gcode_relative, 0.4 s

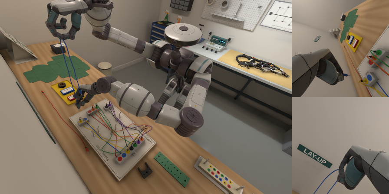R 824 -166 562, 43 -1 -90, 91 0 43, 0, tips 24 50 134, 28 65 135, 9 56 78. L 834 -187 184, 63 -10 -77, 1 99 -12, 0, tips 20 -47 153, 25 -68 155, 9 -54 82. Base. Camera 1007 428 777, -59 -45 -67, -67 73 11

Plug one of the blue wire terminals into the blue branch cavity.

T1 G91 G1 X-1.6 Y1.4 Z-20.0
T2 G91 G1 X-6.0 Y5.6 Z-14.3 A-2.1 B0.7 C0.0 S0.0
T2 M100 (index) 0.1 1.1 0.2
T2 M100 (middle) 0.0 -1.1 -1.8
